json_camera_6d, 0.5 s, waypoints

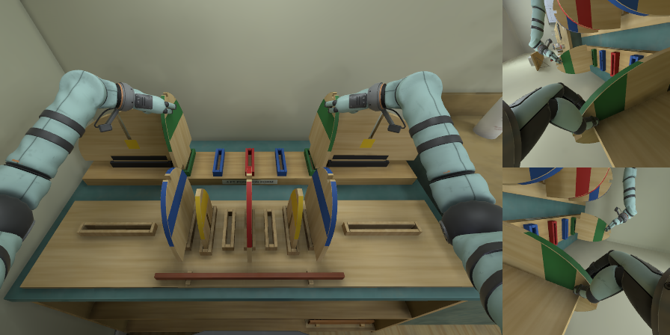R 238 -169 645, -11 -13 98, -99 5 -11, 6, tips 14 27 104, 17 45 105, 3 45 105. L -246 -167 647, 6 -14 99, -100 -8 5, 6, tips 15 -28 104, 16 -47 105, 5 -46 105. Base. Head 0 42. Camera 650, 0 -68 -73
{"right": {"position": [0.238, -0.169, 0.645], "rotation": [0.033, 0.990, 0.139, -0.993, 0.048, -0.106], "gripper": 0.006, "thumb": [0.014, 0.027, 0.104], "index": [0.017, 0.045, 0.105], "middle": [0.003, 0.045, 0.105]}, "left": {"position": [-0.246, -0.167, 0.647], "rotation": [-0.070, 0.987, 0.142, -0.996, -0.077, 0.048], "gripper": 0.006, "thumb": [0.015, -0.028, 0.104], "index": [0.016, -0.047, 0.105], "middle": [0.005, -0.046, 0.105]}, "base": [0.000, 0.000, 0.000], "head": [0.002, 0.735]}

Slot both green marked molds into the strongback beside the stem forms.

{"right": {"position": [0.234, -0.164, 0.648], "rotation": [0.022, 0.990, 0.137, -0.995, 0.035, -0.094], "gripper": 0.000, "thumb": [0.016, 0.053, 0.091], "index": [0.016, 0.026, 0.096], "middle": [0.004, 0.036, 0.100]}, "left": {"position": [-0.247, -0.160, 0.647], "rotation": [-0.065, 0.988, 0.140, -0.997, -0.071, 0.042], "gripper": 0.000, "thumb": [0.017, -0.055, 0.092], "index": [0.017, -0.029, 0.096], "middle": [0.004, -0.036, 0.100]}, "base": [0.000, 0.000, 0.000], "head": [0.003, 0.735]}
